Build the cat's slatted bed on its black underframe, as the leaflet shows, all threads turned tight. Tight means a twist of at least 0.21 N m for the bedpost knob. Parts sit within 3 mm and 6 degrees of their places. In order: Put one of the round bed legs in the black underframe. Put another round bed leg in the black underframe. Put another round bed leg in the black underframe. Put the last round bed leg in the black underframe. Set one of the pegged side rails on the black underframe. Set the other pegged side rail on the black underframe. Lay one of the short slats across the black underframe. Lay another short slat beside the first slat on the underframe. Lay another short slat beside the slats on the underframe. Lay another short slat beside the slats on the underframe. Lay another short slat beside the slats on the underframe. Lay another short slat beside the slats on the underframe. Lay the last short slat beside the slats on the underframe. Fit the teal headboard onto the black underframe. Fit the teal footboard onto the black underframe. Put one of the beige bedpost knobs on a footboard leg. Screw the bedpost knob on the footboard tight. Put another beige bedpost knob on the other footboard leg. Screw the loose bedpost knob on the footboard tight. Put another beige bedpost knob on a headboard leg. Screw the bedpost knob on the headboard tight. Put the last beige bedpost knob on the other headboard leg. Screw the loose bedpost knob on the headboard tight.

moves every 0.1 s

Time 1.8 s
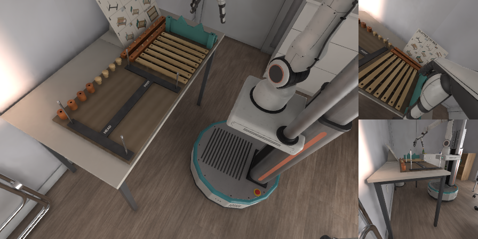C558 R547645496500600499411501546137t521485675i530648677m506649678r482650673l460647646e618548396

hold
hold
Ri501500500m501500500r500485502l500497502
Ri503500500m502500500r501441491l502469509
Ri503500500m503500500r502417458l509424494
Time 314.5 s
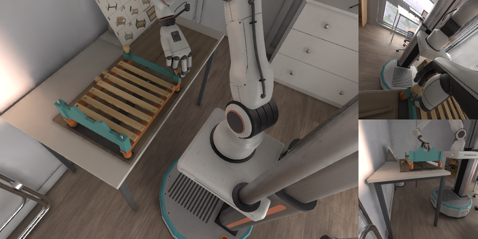C558 R513670425500600500549499413041t519535676i534597677m509596678r486557587l469556578e536550378

Rt502502501r500500503l500501504
hold
Rr500500503l500501504
Rr500500503
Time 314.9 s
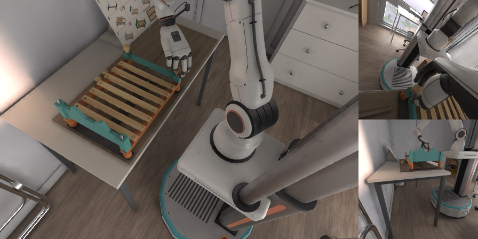C558 R513670425500600500549499413038t521537677i533596678m509596678r486557590l469557582e536550378

Rr500500503l501499501
Rl501499501
Rr500500502
R500493499500499500500r500500501l500499501
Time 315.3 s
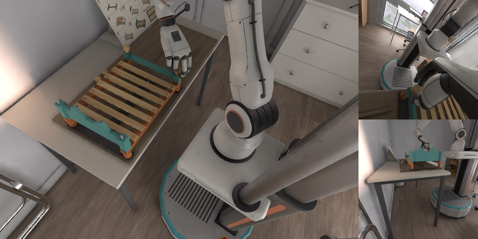C558 R513670425501600499549499413038t521537677i533596678m509596678r486557594l470556584e536550378

R499483500500498500500
R494479501500494501500t501501500i500501501
R486484502500488500500t501506499i500499500m500497499r500500499l501500499
R477491504500480499500t500502500i500499500m500498500r499500500l501500500
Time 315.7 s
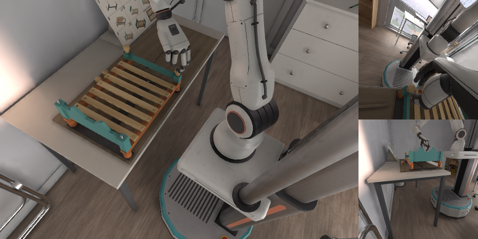C558 R509663426500600499561500421034t522540676i533596678m509595678r486557593l470555584e536548375

R469498506500472499500t500504499i500498499m500498499
R464504507500468500500t500498500i500498500m501500500
R462505508501466500500
R461504508501465500500m500500501
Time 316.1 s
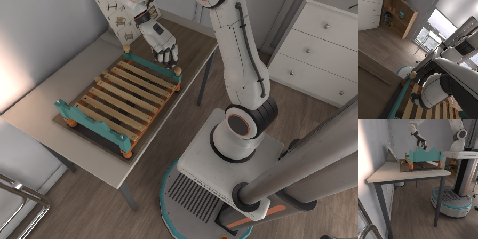C558 R493664429501600499591499458034t521539676i533594678m509594677r485557594l470555585e525552373

R461504508501465500500
R462504508501465501500
R462504508501465501500
R461504508501465501500
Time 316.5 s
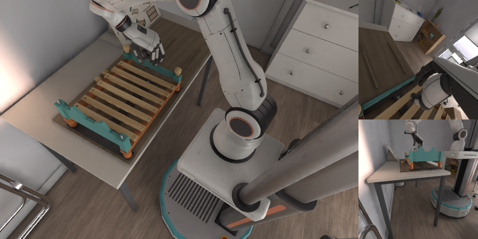C558 R476666432502600499600499509034t521539676i533594678m509594678r485557594l470555585e517555369

R462504508501466501500
R461504508501465501500
R462504508501466502500
R462504508501466502500
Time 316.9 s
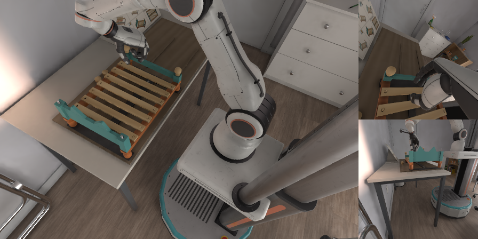C558 R459668435502600499582499558034t521539676i533594678m509594678r485557594l470555585e512556365

R462503508501465502500
R463503508501466502500
R463503509501466502500
R463504509501466502500
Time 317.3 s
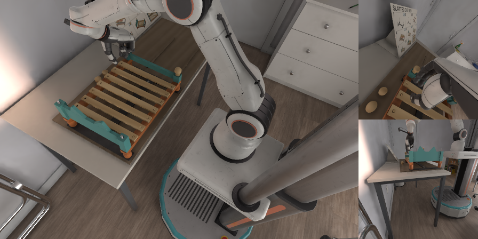C558 R442670438502600499542500591034t521539676i533594678m509594678r485557594l470555585e511556362

R462504509501465502500
R464506508501466502500
R466511508501468503500
R471520507500473503500
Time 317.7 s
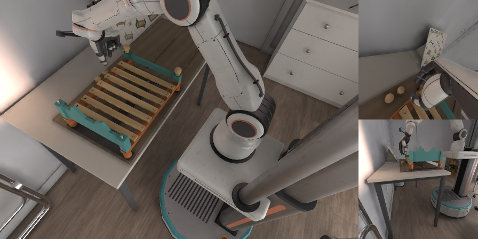C558 R426675441502600500494500600034t521539676i533594678m509594678r485557594l470555585e510557363

R479531506500480502500
R488535503501488502500
R496529501501495503500
R500519500
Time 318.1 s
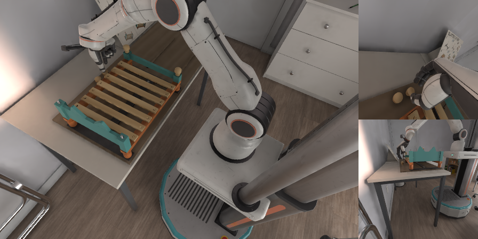C558 R421688442501600500478500598034t521539676i533594678m509594678r485557594l470555585e505563367

R502508501500500502500
hold
hold
R501499500
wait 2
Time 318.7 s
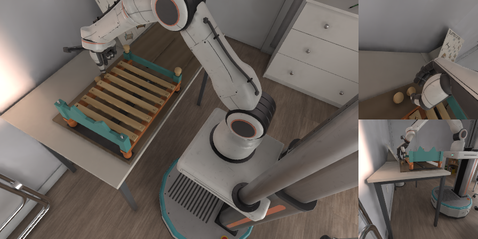C558 R421689442500600500478500598034t521539676i533594678m509594678r485557594l470555585e505563368

R501507500
R501516500
R501519500
R501516500t500502500i500498500m500497500
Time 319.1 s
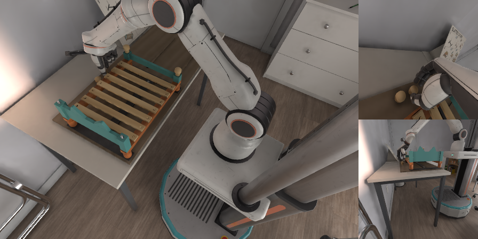C558 R421695442500600500479500598034t521539676i533594678m509594678r485557594l470555585e503566369

R501509500t500504500i500496500m500494500
R501504500i500496500
Rt500504500i500496500m500494499
Rt500499500i500496500m500500499
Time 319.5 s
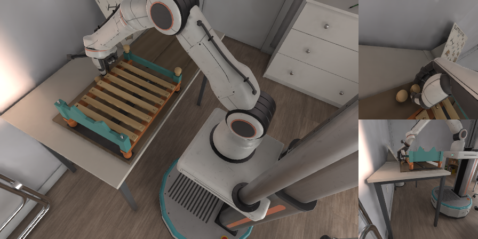C558 R421698442500600500479500598027t522541677i533589678m509589678r485557594l470555585e502568370

Ri500499500
Rt500508498i500498499m500496498r500500499l500500499
Rt501516496i499495498m500492498r501500496l501500496
Rl501501496
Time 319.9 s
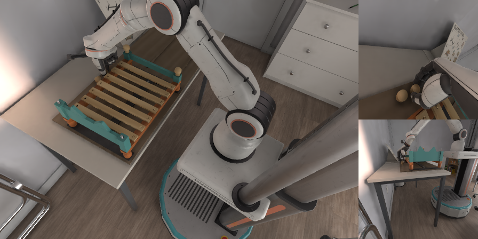C558 R421698442500600500479500598025t522543676i534588678m509588677r486557592l470555583e502568370

Rt501515496i499494498m500492497r500500496l501501496
Rr500500496l501501496
R501497500r500500496
R501488499r500501496l500501497
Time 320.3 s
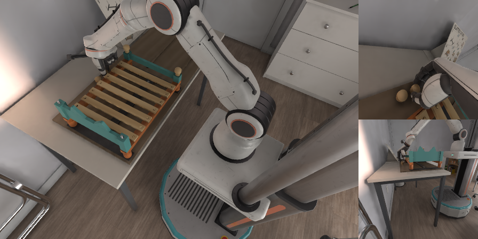C558 R421698442500600500479500598024t522543676i534588677m509587677r486557587l470556578e502568369

R500477497500499500500r500501496l500501497
R497465489500497500500t501515496i499494498m499492497r499501496l500501497
R494459479500494500500r499501496l500501497
R490462467500491500500
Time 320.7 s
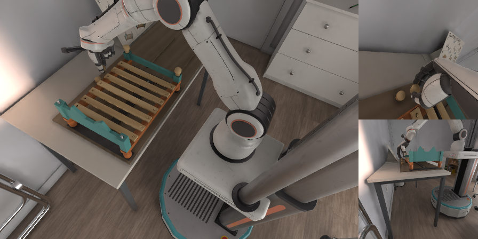C558 R420685438499600500474499597024t522543676i534588677m509587677r486558582l470558574e507560365

R487470458500489500500t501518495i499493498m500491496r500502498l500501498
R485476455499488499500t501520495i499492498m500490496l500501499
R485476453499487499500t502521494i499491498m500489496r500502499
R485477453499487500500r499502499
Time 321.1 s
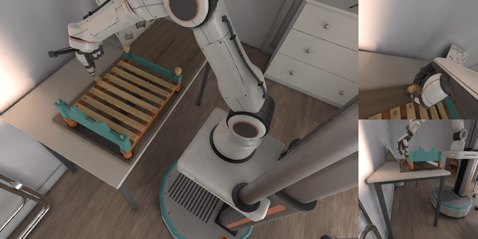C558 R414673419500600501458499591023t522544676i534588678m509588678r486559580l469559572e512552355

R485478452499486500500i498491497
R485478452499486500500
R485477452499487500500
R485477452499487500500
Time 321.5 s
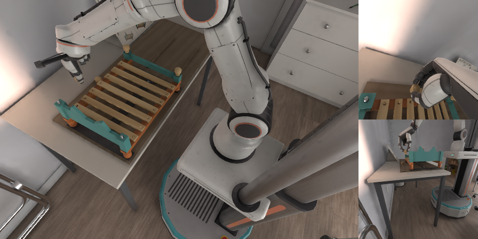C558 R408664399500600501441499581023t522544676i534588678m509587678r485561579l469559572e517547347

R485477452499487500500
R485477453499487500500
R486478454498487500500
R487481459498488500500
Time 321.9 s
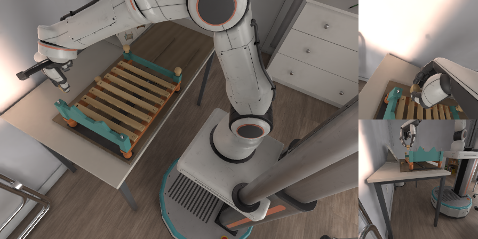C558 R402654378500600501426499568023t522544676i534588677m509587678r485561579l469559572e521544341

R490486468499491500500
R494495478499494500500
R498503488499497500500
R500505496
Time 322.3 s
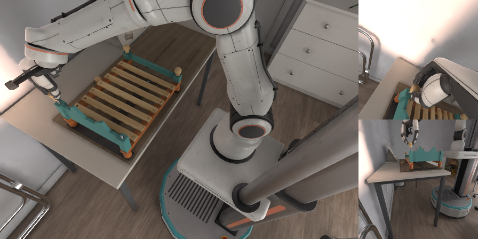C558 R399652368500600501420500560023t522544676i534588677m509587678r485561579l469559572e522543339

R501502500499499501500t500514496i499494498m499492496r500501499
Rt500513496
hold
Rm500492497
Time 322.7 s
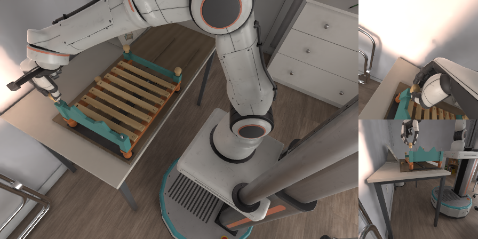C558 R399653367500600500420500560023t522543676i534588677m508587677r486561579l469559572e522543339

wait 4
R502498500
hold
hold
R502499501
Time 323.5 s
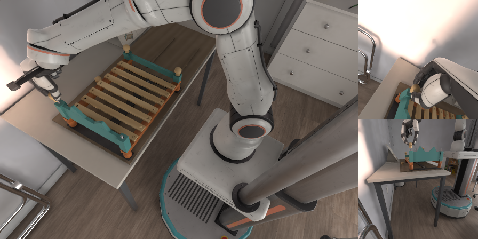C558 R399652367500600500420500560023t522543676i534588677m509587677r486561579l469559572e522543339

hold
hold
R502502501
R502506501
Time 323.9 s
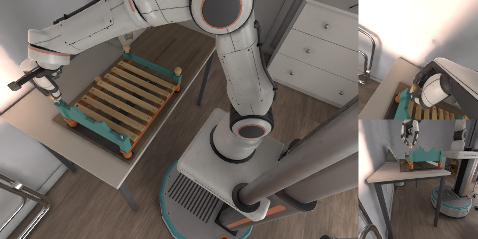C558 R399653368500600500420500560023t522543676i534588677m509587677r486561579l469559572e522543339

R502508501
R501506501
R501503500
hold
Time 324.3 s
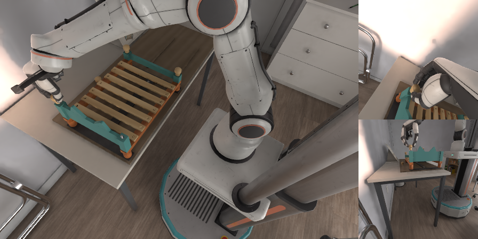C558 R399656368500600500420500560023t522543676i534588677m509587677r486561579l469559572e520544339

R502499500500500500500
hold
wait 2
R502501500t499512497i499496499m500493497
R502504501500502500500t499511497
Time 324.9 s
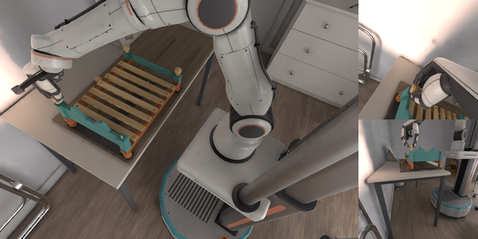C558 R399657368500600500420500560024t522543676i534588677m509587677r486561579l469559572e520544339

R502503501500508500500t499510498m500494498
R502500501500517500500t499509498i499496499
R502500501500530499500t500511498
R502500500500541499500t500513497i499495499m500493498
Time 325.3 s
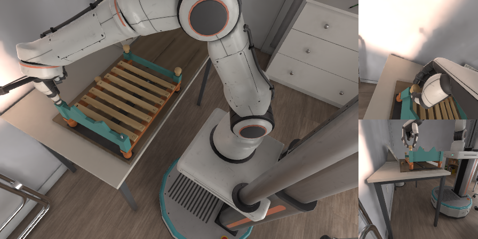C558 R399657368500600499444501583024t521543676i533588678m509587677r486561579l469559572e517546337

R502500500500546499500m500493497
R502500501500545499500
R502500501500545499500
R502500500500544499500
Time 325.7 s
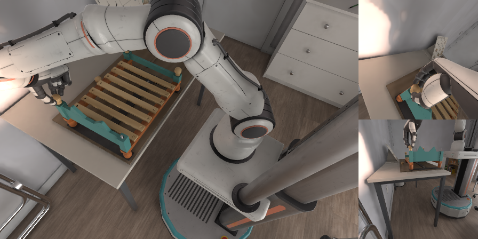C558 R399657368499600499509501600024t521542677i533588678m509587677r486561579l469559572e503556334

R502500500500542499500
R502500500500539498500
R502500500500533498500t500507499i500498500m500497499
R502500500499526499500t500501500i500499500m500499500
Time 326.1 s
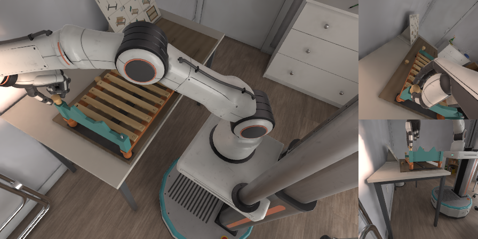C558 R399657368500600500558500581025t521542677i534588678m509587677r486561579l469559572e488574335

Rt500499500i500501500m500501500
R501500501500496499500t501499500i500502500m500501500
R500499501500481500500t501498500i500503500m500502500
R500498500500470500500t501498500i500503500m500503500
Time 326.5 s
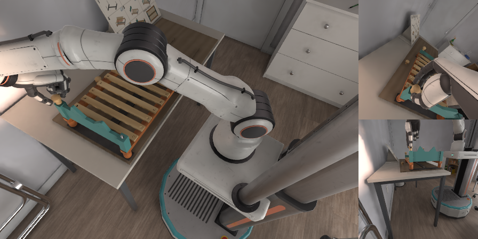C558 R399657368501600500548500588030t521539677i534590678m509590678r486561579l469559572e487574335

R502497499500463501500t500497500i500503500m500503500
R502498499500459501500t500499500r500500501l500500501
R502498499500457501500i500502500m500502500r500499502l500499502
R502498499500456501500t500501500m500502500r500497509l501497507
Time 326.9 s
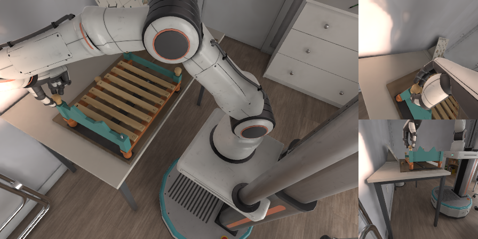C558 R399657368502600500488500599034t521538677i534593678m509593678r486560581l468559574e502557334

R502498500500455502500t500506500i500496500m500497500r500496514l502496512
R502498500500454502500t500507499i500495500m500495500
R502497499500456502500t500507500i500495500
R502497500500466502500t500501500i500495500m500495500
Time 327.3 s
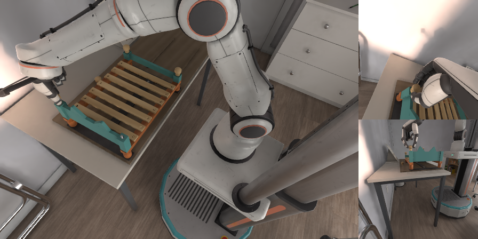C558 R399657367501600500430501572026t522543677i534589678m509590678r486557594l470555585e516546337

R502497501500478502500t500503499i500498499m500498499r500500499
R501498501500496501500t500508497i499497498m500496498r500501497l500501497
R502498500499513501500t500515496i499495498m499495497r500500496l501500496
R501498500499529501500m499494497r500500496l501501496
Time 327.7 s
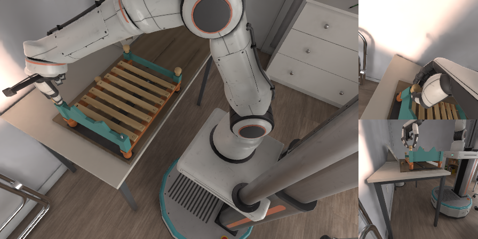C558 R399658367500600499432501573024t521544676i534588678m509589678r486557591l470556582e518545338

R501497500500541500500t502513497i499494499r500500496l501501496
R500497501500546499500m500493498r500500496l501501496
R500497501500545499500r500501496
R501497501501545499500t502513496r500501496l500501497
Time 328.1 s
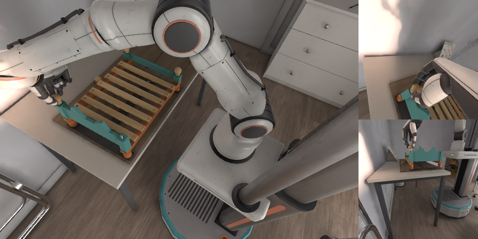C558 R399657368500600499492501600024t521543677i534588678m509588678r486557586l470557577e506553335

R501498501501544499500
R501498501500541499500r500501496l500501497
R501498502499540499500
R501498502499534499500t501507498i499497499m500497499r500500499l500500499
